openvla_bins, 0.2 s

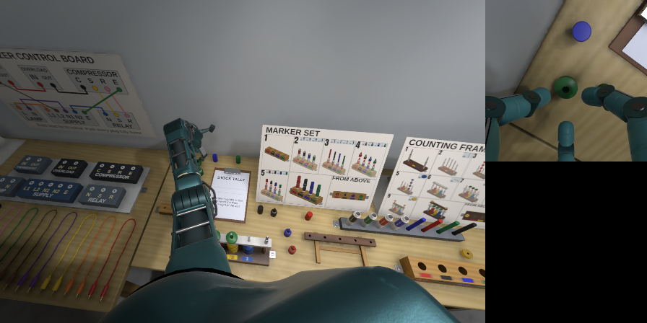R -197 -27 884, 0 54 84, -6 84 -54, 39, tips 0 -28 153, 24 14 153, -24 14 152. Base. Head -35 52. Camera 1526, 0 -62 -79

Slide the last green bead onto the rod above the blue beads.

128 130 131 128 128 128 67 128 128 128 128 128 128 128 128 128 128 128 128 128 128
